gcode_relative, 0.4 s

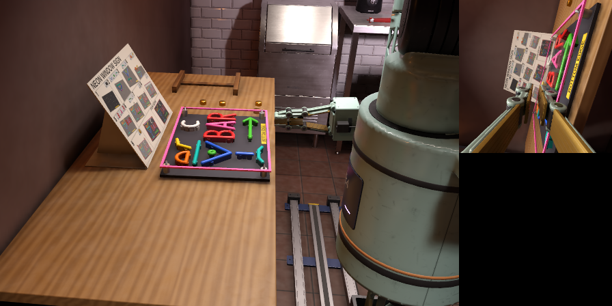R 261 -548 99, 100 1 -6, -5 -9 -99, 13. Base. Camera 330 779 694, 6 -87 -48, -100 -8 2

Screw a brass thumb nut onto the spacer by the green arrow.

G91 G1 X1.9 Y-8.8 Z0.0 A-4.5 B4.0 C-2.2 S16.0
